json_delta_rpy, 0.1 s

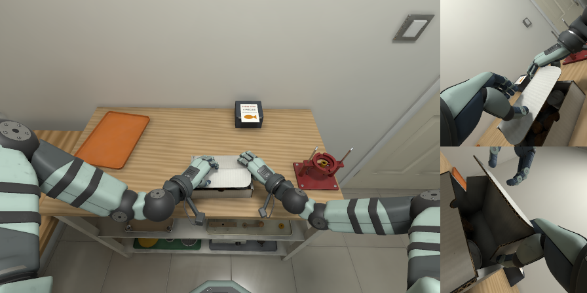R 517 -86 102, 64 33 -70, 48 55 69, 47, tips 13 9 105, 18 69 106, 4 69 105, -11 70 102. L 449 25 164, 39 -35 -85, -77 39 -51, 36, tips 12 -15 104, 17 -63 106, 3 -63 105, -10 -64 103. Base. Head 0 52. Camera 130 -1 702, 62 0 -79, 0 -100 0

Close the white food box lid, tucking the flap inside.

{"right": {"position": {"x": -0.3, "y": -0.5, "z": 0.1}, "grip": 0.57}, "left": {"position": {"x": 1.3, "y": -4.1, "z": -7.4}}}
